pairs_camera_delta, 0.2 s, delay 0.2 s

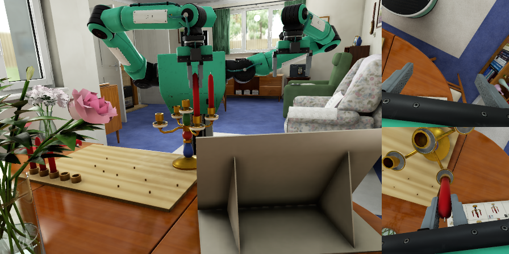R 16 -141 880, 5 97 26, 99 -7 8, 20. L 384 -206 1024, 4 96 26, 99 -2 -11, 110. Base. Camera 427, -5 -96 -26

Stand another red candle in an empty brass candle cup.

R: position x=+0 y=+10 z=+3 grip=-11 | L: position x=+0 y=+0 z=+0 | base forward=+0 left=+0 turn_left=+0.0
